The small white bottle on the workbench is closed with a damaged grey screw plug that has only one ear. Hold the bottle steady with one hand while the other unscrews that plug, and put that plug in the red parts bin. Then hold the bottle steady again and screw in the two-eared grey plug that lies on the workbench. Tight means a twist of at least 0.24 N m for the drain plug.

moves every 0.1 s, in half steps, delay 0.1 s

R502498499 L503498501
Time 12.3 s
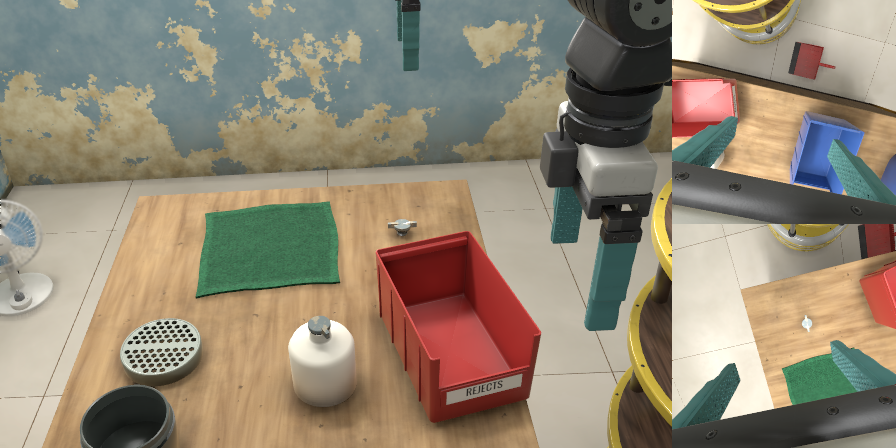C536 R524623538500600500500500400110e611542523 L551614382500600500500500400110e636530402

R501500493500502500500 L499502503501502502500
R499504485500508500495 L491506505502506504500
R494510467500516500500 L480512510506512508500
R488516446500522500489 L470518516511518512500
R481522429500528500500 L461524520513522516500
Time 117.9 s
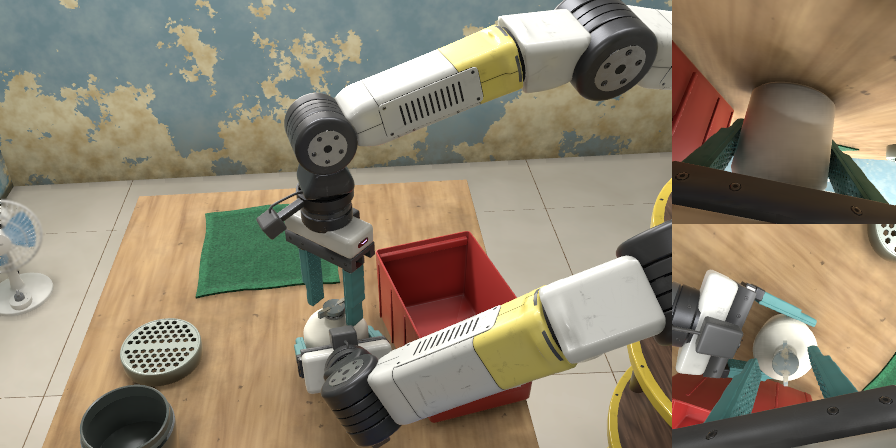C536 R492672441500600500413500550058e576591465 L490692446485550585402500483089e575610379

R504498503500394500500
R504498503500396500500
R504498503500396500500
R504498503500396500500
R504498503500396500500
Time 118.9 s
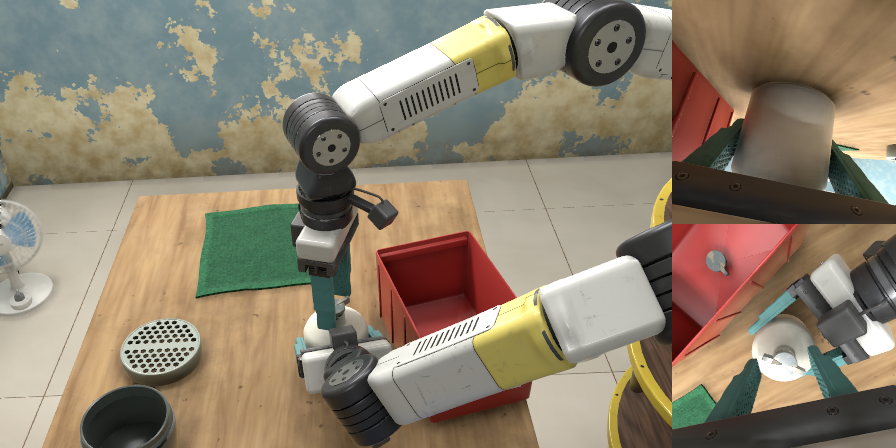C536 R492672441500600500490500401058e574591470 L490692446485550585402500483089e575610379

R504498503500394500500
R504498503500396500500
R504498503500396500500
R504498503500396500500
R504498503500396500500
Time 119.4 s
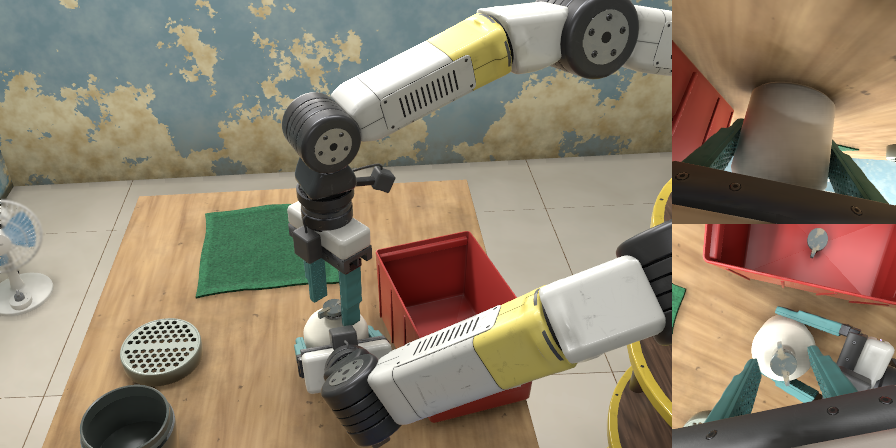C536 R492672441500600500578500437058e573591473 L490692446485550585402500483089e575610379

R504500503500396500500
R504500503500396500500
R503498501500396500500
R503498501500396500500
R504498503500394500500
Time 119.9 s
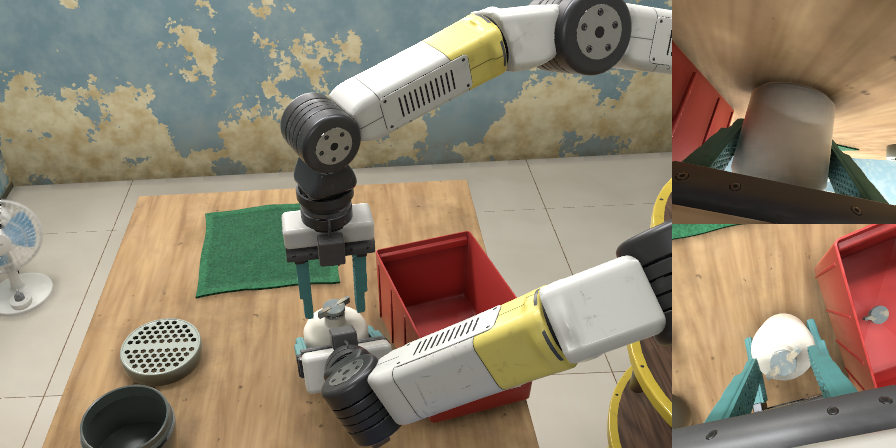C536 R491672441500600500595500530058e572592476 L490692446485550585402500483089e575610379

R504498503500394500500
R505500502500396500500
R504500503500396500500
R504498503500396500500
R504498503500398500500
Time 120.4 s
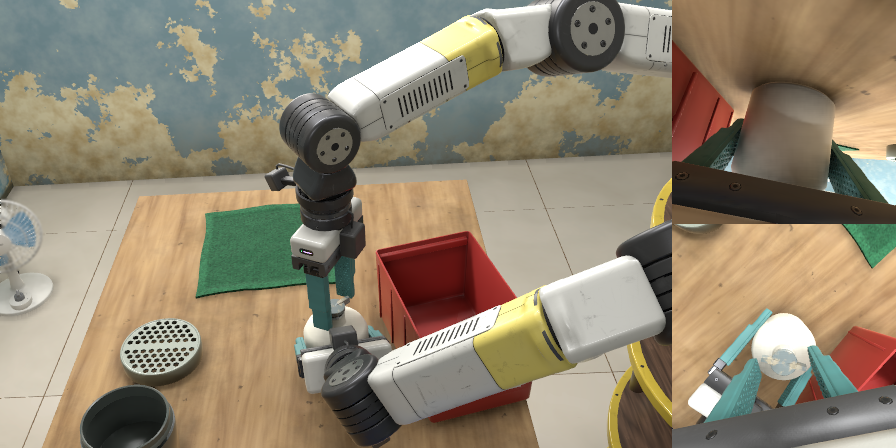C536 R491672441500600500526500597058e571594478 L490692446485550585402500483089e575610379

R504498503498410501500
R504498503498430501500
R504498503500460500500
hold
hold
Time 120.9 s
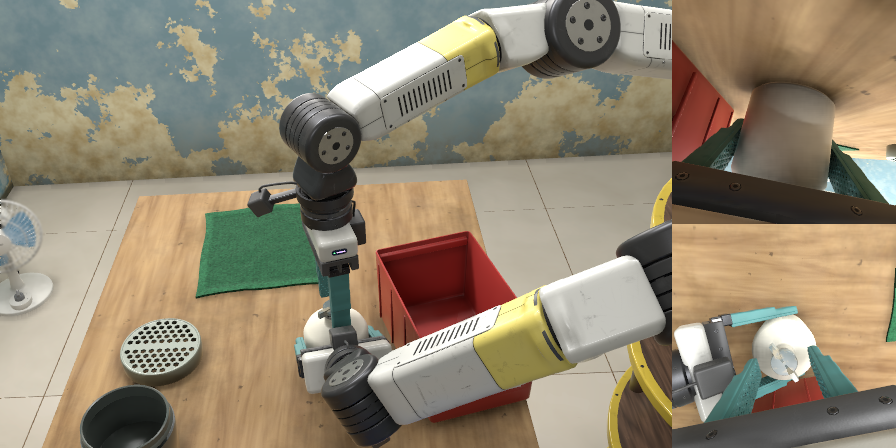C536 R492672441500600500474500596058e571594479 L490692446485550585402500483089e575610379

R504498503500500500460
R504498503500500500460
R504498503498500501460
hold
R504498503500500500460
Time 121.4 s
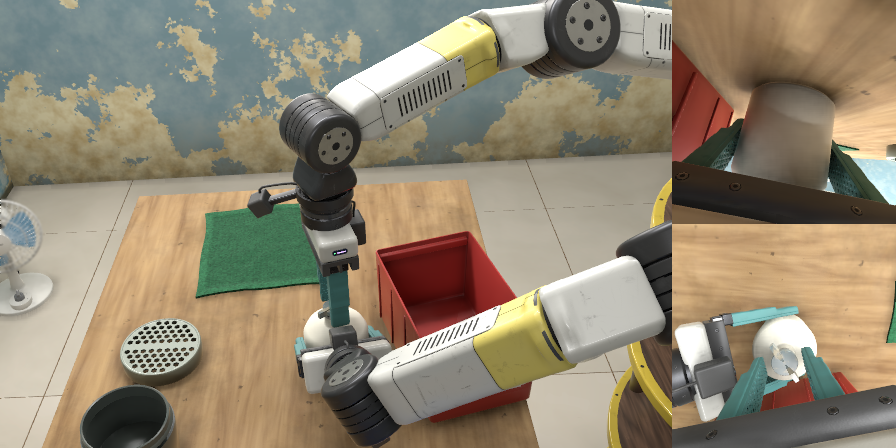C536 R492672441500600500473500596029e571594480 L490692446485550585402500483089e575610379

R503498501500500500490
R503498501500500500490
R504498503500502500490
hold
hold
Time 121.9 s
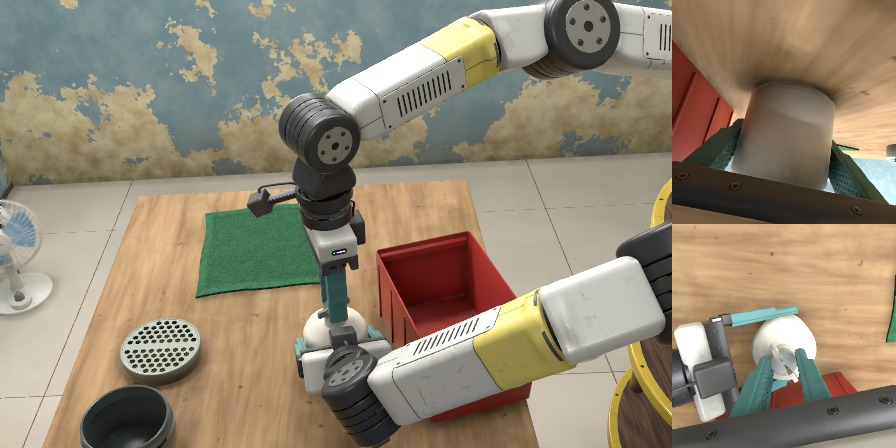C536 R492672441500600500474500597029e571594479 L490692446485550585402500483089e575610379

hold
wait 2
R504498503500528500500
R504498503500560500500
R504498503501582502500
R504498503501596502500
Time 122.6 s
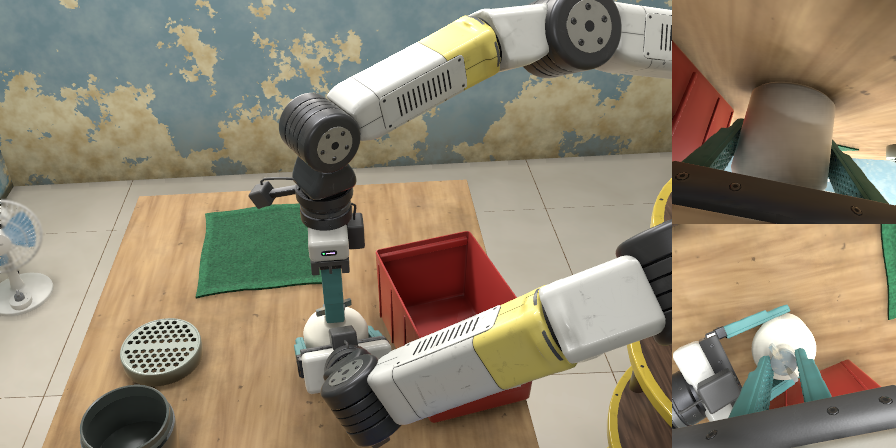C536 R492672441500600500512500599029e571593479 L490692446485550585402500483089e575610379

R504498503500604500500
R504498503500606500500
R504498503500604500500
R504498503500604500500
R504498503500606500500
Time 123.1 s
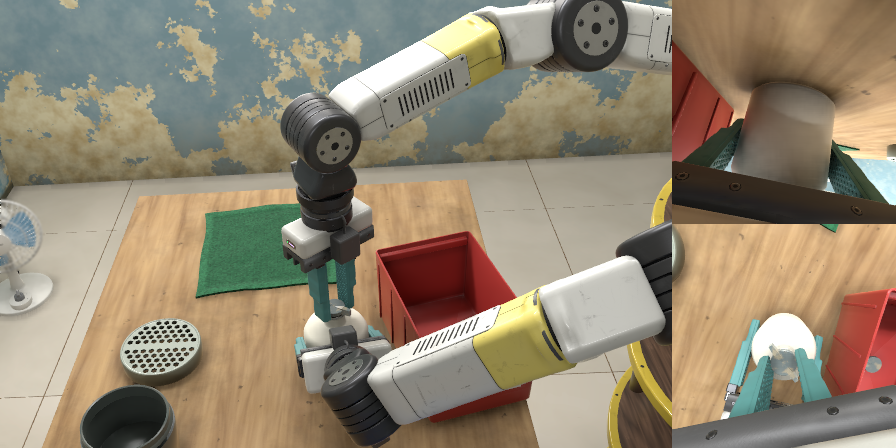C536 R491673441500600500590500544029e572592476 L491692446485550585402500483089e575610379

R504498503500606500500
R504498503500604500500
R504498503500604500500
R505498502500604500500
R505498502500604500500
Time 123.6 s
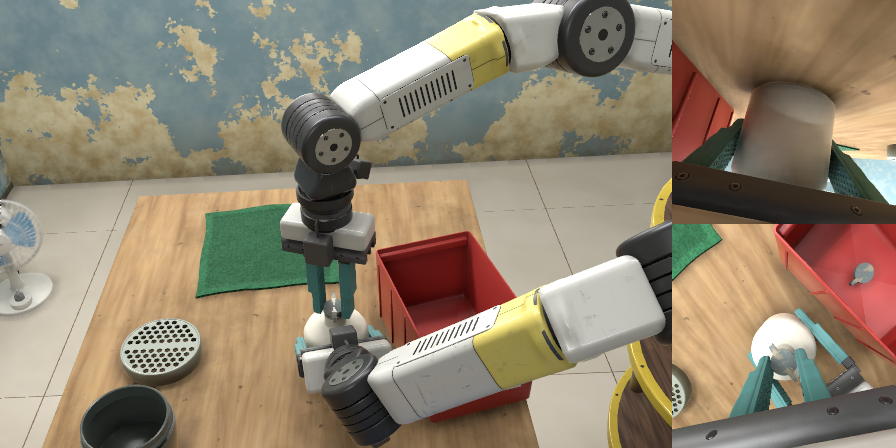C536 R491673441499600500581501441029e573591474 L491692446485550585401500483089e575610379

R505498502499606498500
R505498502499606498500
R505498502500604500500
R505498502500604500500
R505498502499606498500
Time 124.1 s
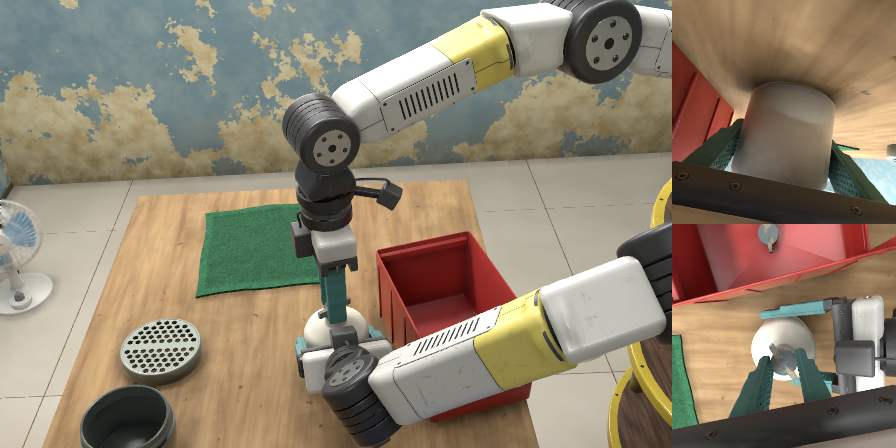C536 R491673441499600500505500400029e574591470 L491692446485550585402500483089e576610378

R505498502499606498500
R505498502500604500500
R505498502500604500500
R505498502498604501500
R505498502498604501500
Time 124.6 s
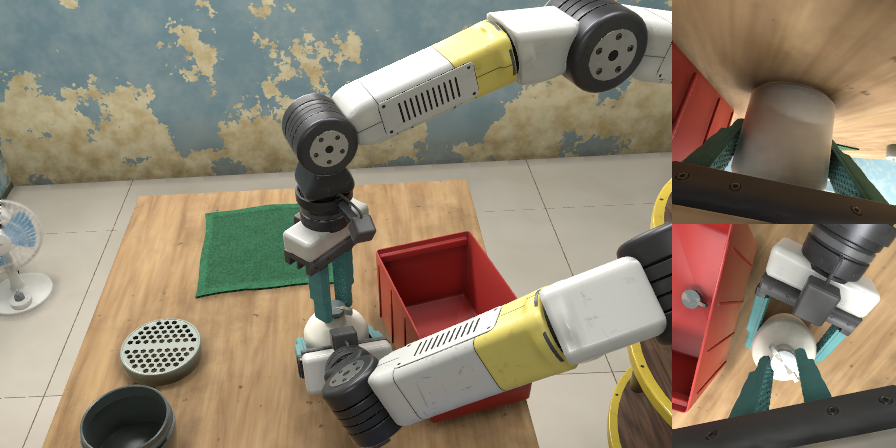C536 R491673441500600500419500442029e575591468 L491692446485550585402500483089e575610378

R505498502500606500500
R504498500500606500500
R504498500498604501500
R505498502498604501500
R504498503500606500500
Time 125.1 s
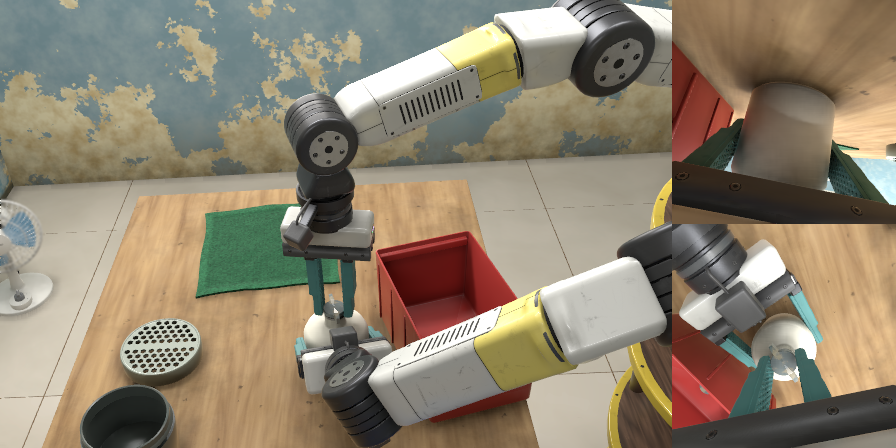C536 R492673441500600500411500545029e576591465 L491692446485550585402500483089e576610378

R503498501500602500500
R503498501500588500500
R504498503500572500529
R504498503500542500500
hold
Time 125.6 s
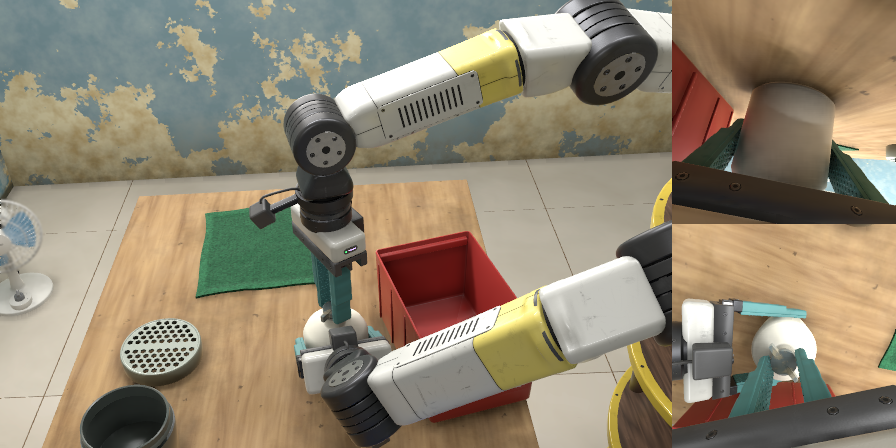C536 R491673441500600500455500589034e576593463 L490692446485550585402500483089e575610379

hold
hold
hold
R504500503500496500500
R504498503498472501500
